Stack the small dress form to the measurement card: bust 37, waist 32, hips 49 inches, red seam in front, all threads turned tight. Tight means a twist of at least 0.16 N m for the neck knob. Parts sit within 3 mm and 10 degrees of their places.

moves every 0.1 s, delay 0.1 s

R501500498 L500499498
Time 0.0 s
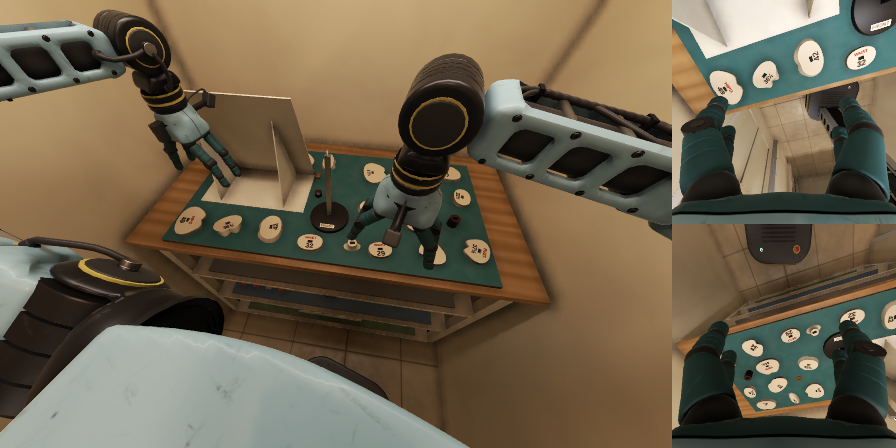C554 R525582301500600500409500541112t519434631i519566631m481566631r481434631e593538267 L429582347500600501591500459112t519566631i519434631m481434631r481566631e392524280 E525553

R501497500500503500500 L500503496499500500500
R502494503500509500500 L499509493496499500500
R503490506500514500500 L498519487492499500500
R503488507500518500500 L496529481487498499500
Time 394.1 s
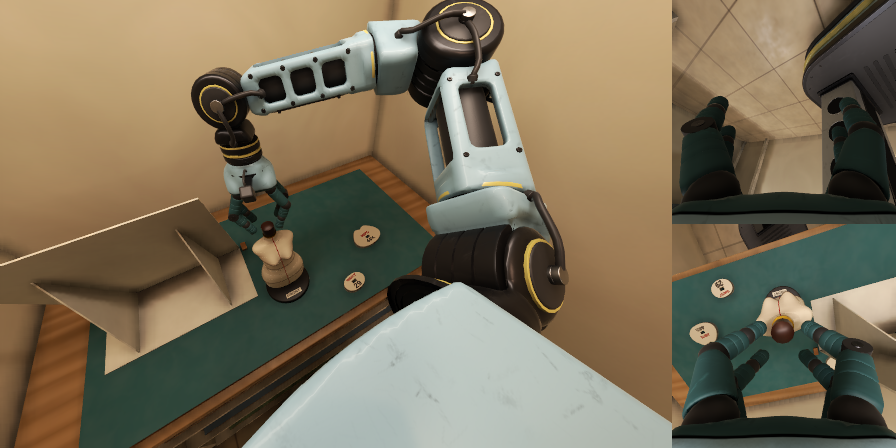C552 R465589324503599488404500471035t519474631i519526631m481525631r481474631e538522337 L475746155539590480507519598112t519566631i519434631m481434631r481566631e452620173 E454550

R501500502508500502500
hold
hold
hold
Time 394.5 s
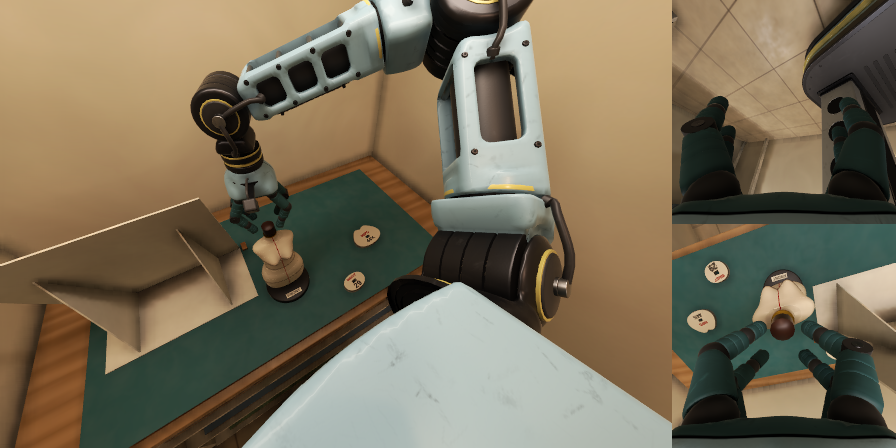C551 R465589325500600500404500471035t519474631i519526631m481525631r481474631e538513331 L475746156539590480507518598112t519566631i519434631m481434631r481566631e452620174 E454550

hold
hold
R499500498501487500500
R497500498501471500500
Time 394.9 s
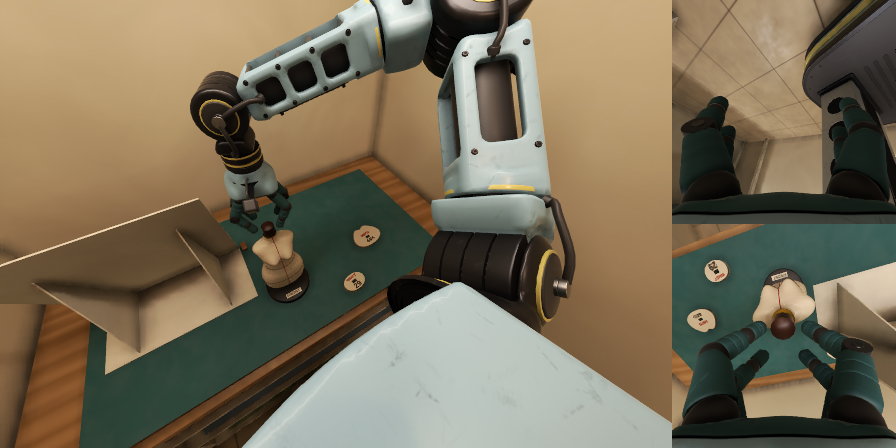C552 R465589325500600500405500469035t519474631i519526631m481525631r481474631e538513331 L475746156539590480507518598112t519566631i519434631m481434631r481566631e452620174 E454550

R495500496500450500500
R493500493500435500500e495511507
R493499490500426500500e494511507
R494499488500422500500e496511507
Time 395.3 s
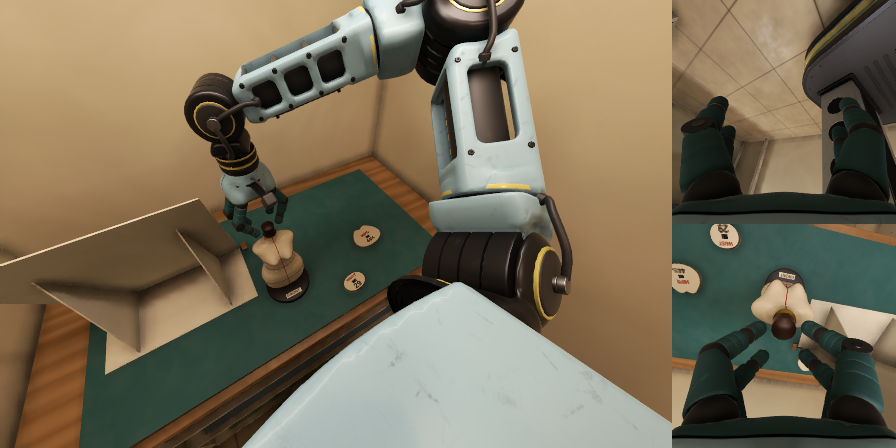C552 R463590324500600500433500425035t519474631i519526631m481525631r481474631e536515333 L475746155538590480507519598112t519566631i519434631m481434631r481566631e452620174 E454550

R497499487500421500500e496512507
R500500487500420500500e499512507
R503500487500420500500e501512507
R506500487500419500500e503512507
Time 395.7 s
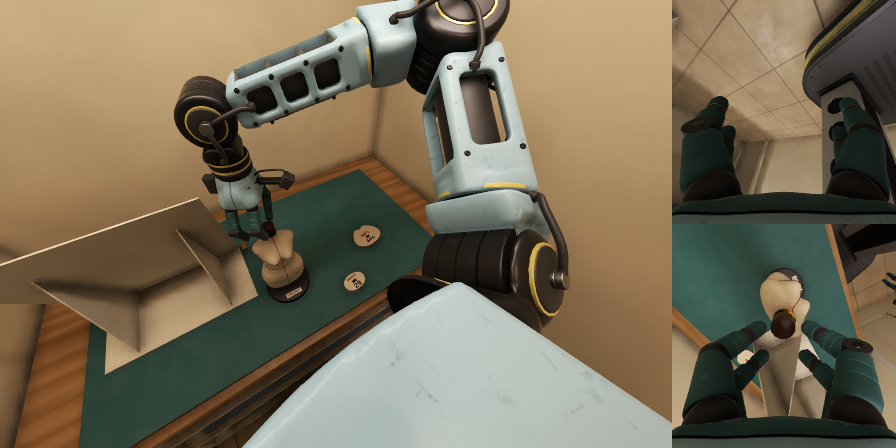C552 R462589320500600500515500401035t519474631i519526631m481525631r481474631e535519335 L475746156539590480507518598112t519566631i519434631m481434631r481566631e452620173 E454550

R508500488500420500500e506512507
R511499491500420500500e508512507
R512499493500420500500e510513507
R513499496500420500500e511513507
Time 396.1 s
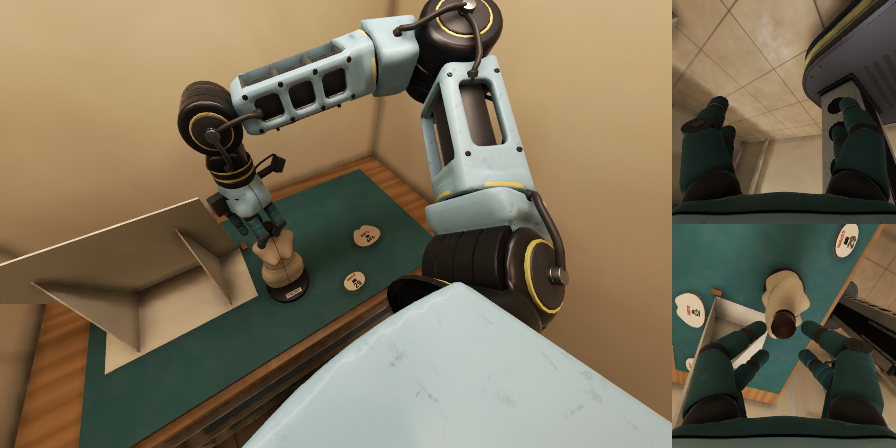C552 R464589316500600500591500459035t519474631i519526631m481525631r481474631e537524338 L475746156539590480507518598112t519566631i519434631m481434631r481566631e452620174 E454550

R514500498500419500500e512514506 Le500500499
R514500501500419500500e512513505
R513500503500420500500
R511499506500420500500
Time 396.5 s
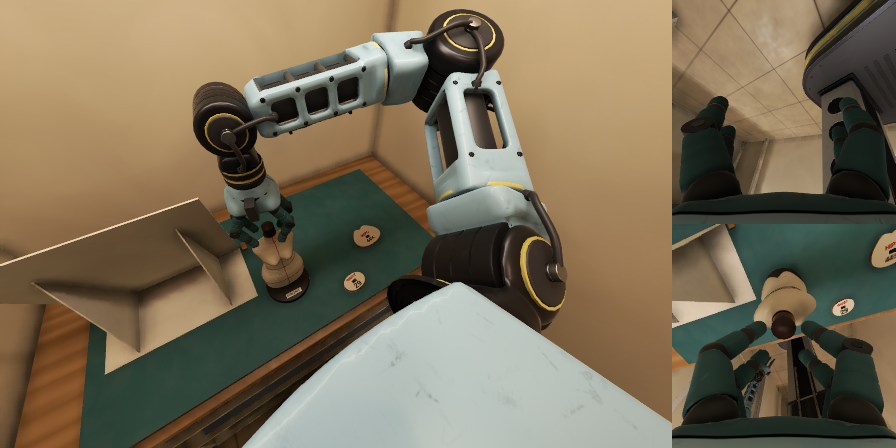C552 R468589316500600500593500536035t519474631i519526631m481525631r481474631e540527339 L475746155539590480507519598112t519566631i519434631m481434631r481566631e452620174 E454550

R510500508500420500500
R508500511501420500500e509511503
R505500512501419500500e507509503
R502500512501419500500e503507502 Le500500500
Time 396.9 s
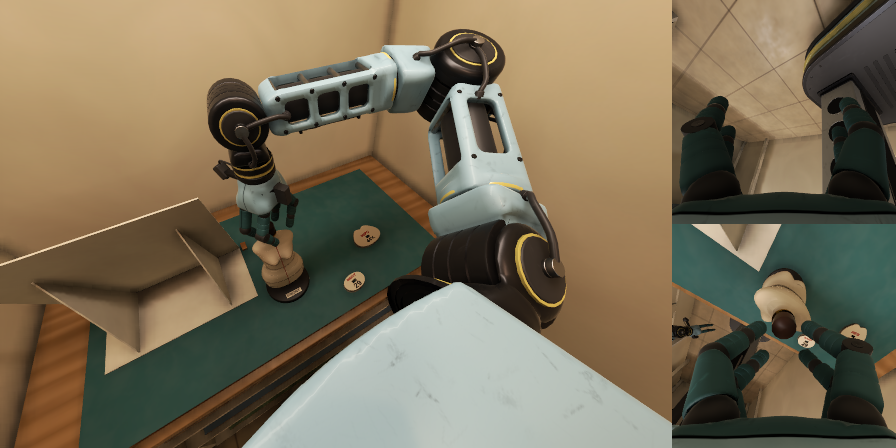C552 R471589320500600500521500598035t519474631i519526631m481525631r481474631e544532341 L475746155538590480507518598112t519566631i519434631m481434631r481566631e452620173 E454550

R499499512500419500500e500508502
R496499511500420500500e497507502
R494499509500420500500e495507502
R492499508501421500500e492506502 Le500500501
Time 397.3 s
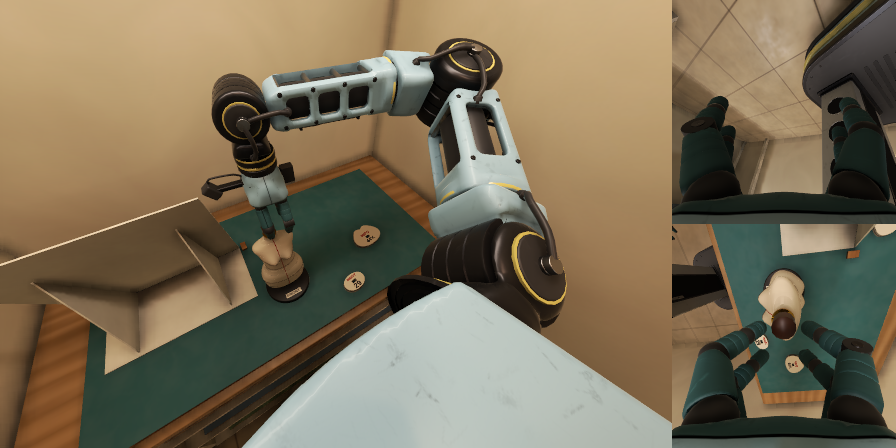C552 R470589323500600500446500584035t519474631i519526631m481525631r481474631e545534341 L475746155538590480507518598112t519566631i519434631m481434631r481566631e452620173 E454550

R492500505501429500500e491505502
R492500503501441500500t500506500i500494500m500494500r500506500e492504502
R495501501500462500500t500512500i500488500m500488500r500512500
R498502500500480500500t500512500i500488500m500488500r500512500
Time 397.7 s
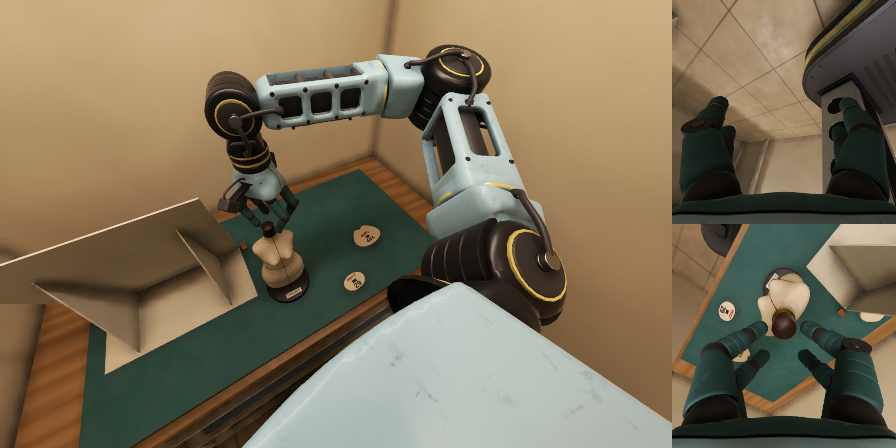C552 R467589325500600500403500524029t519478631i519523631m481523631r481477631e542536342 L475746155539590480507518598112t519566631i519434631m481434631r481566631e452620173 E454550

R500502499t500502499i500497499m500497499r500504499
Rt500507496i500488495m500490495r500510495
Rt500514493i500477489m500482490r500519490
Rt500517492i500473487m500478488r500522488
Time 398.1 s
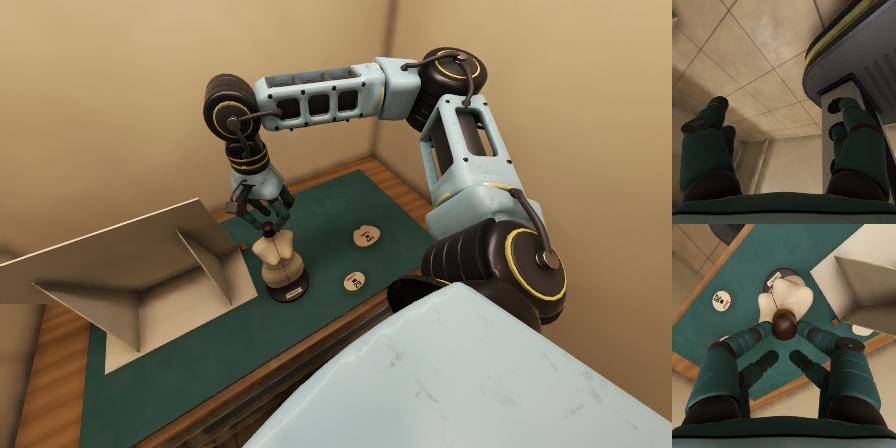C552 R467590325500600500401500513019t519483630i519518631m481508627r481492627e541536342 L475746155539590480507518598112t519566631i519434631m481434631r481566631e452620174 E454550

Rm500485492r500515492
Rt500518492i500472486m500485492r500515492
Rt500518493
hold
hold
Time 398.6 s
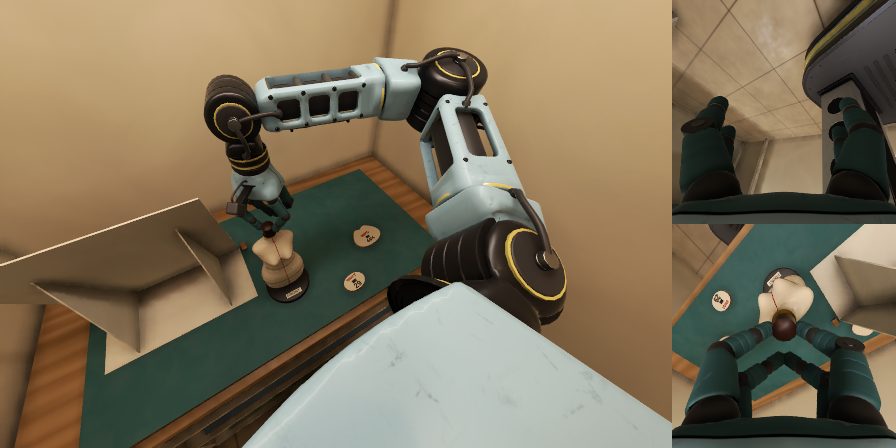C552 R467590325500600500401500513018t519484630i519518630m481505626r481495626e541536342 L475746155539590480507518598112t519566631i519434631m481434631r481566631e452620174 E454550

hold
R503500499500513500500
R505500498500527500500
R508500496500547500500
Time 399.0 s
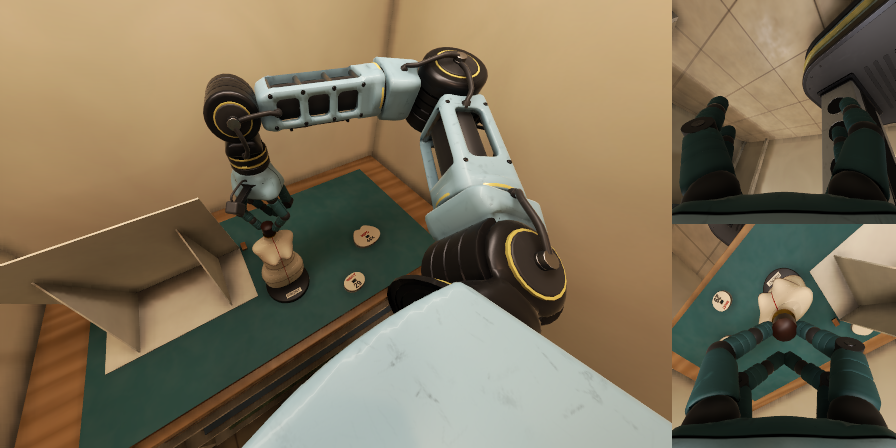C552 R467590325500600500401500515018t519484630i519518630m481505626r481495626e541536342 L475746155539590480507518598112t519566631i519434631m481434631r481566631e452620174 E454550

R509499494500561500500e508495498
R510499492500570500500e507492497
R509500490500574500500
R506500489500575500500
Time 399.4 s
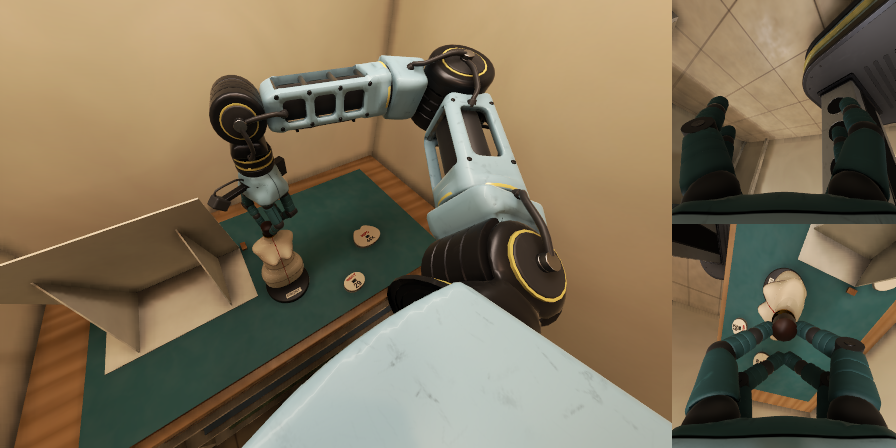C552 R470590324500600500433500575018t519484630i519518630m481505626r481495626e544534342 L475746155538590480507518598112t519566631i519434631m481434631r481566631e452620173 E454550

R504500488500576500500
R502499487500576500500e498491497
R499499487500576501500e496489497 Le501500500
R497499488500576501500e494488496
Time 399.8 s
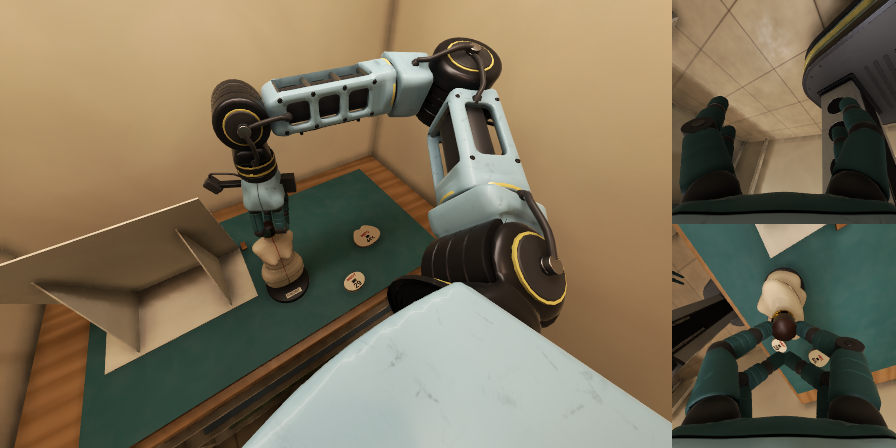C552 R471590320500600500511500599018t519483630i519517630m481505626r481495626e544532341 L475745155538590480507518598112t519566631i519434631m481434631r481566631e451620173 E454550

R495499489500576501500e493489497
R493499490500576500500e490489497
R491499492500576500500e488488496
R490499494500576500500e488487495
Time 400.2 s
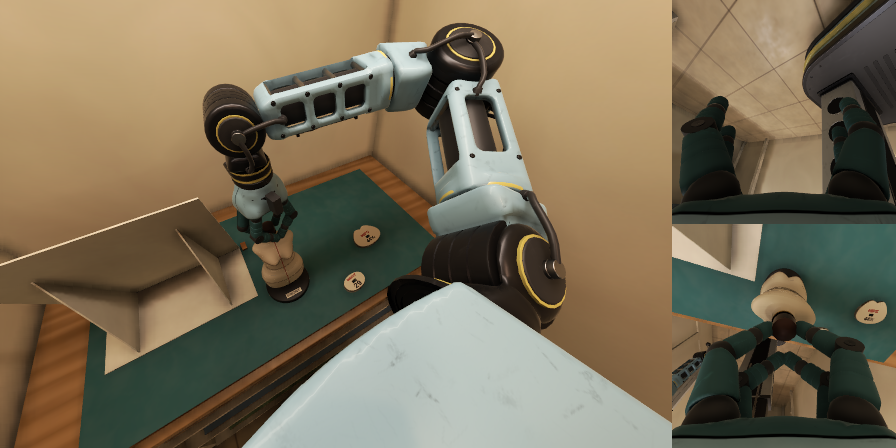C552 R469590317500600501575500566018t518483630i519517630m481505626r481495626e542530340 L475746156539590480507518598112t519566631i519434631m481434631r481566631e452620173 E454550

R489499497500577501500e489487495
R489499499500577501500e489488495
R489499502500576501500e490488494
R491499504500576501500e491488494
